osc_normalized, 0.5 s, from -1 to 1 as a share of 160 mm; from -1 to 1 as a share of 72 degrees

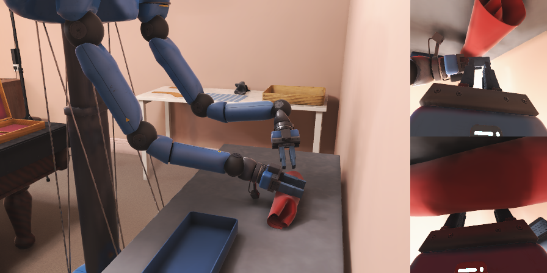R 719 -45 78, 97 1 -23, -2 100 0, 60. L 667 47 119, 27 -66 -70, 96 28 10, 22. Base. Camera 815 -1121 568, -35 89 -29, 93 36 -1

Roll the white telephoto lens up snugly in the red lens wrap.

[0.000, 0.000, 0.000, 0.000, 0.000, 0.000, -0.28, 0.024, -0.059, -0.064, 0.000, 0.000, 0.000, 0.54, 0.000, 0.000, 0.000]
